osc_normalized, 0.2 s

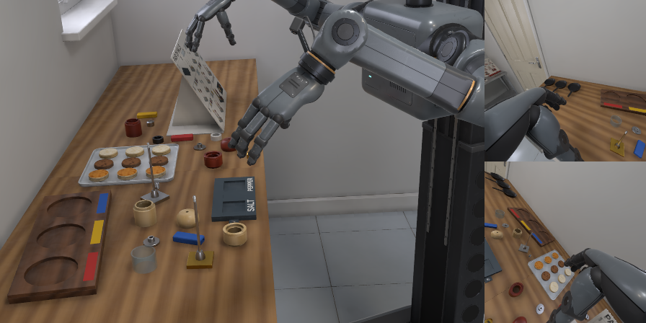R 444 -413 1190, 0 0 -100, 100 0 0, 96, tips 17 -13 122, 29 106 123, 6 107 125, -18 107 121. L 599 337 1206, 15 -43 -89, -91 -41 5, 96, tips 17 13 122, 29 -106 123, 6 -107 125, -18 -107 121. Base. Camera 973 1288 1610, -30 -86 -41, -93 35 -6

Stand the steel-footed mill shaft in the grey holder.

[0.000, 0.000, 0.000, 0.000, 0.000, 0.000, -1.00, 0.000, 0.000, 0.000, 0.000, 0.000, 0.000, 0.000, -0.050, 0.000, 0.003, -0.025, 0.003, 0.000, 0.000, 0.000, 0.000, 0.000, 0.000, -1.00, 0.000, 0.000, 0.000, 0.000, 0.000, 0.000, 0.000, 0.000, 0.000, 0.000, 0.000, 0.000, 0.000, 0.000, 0.000]
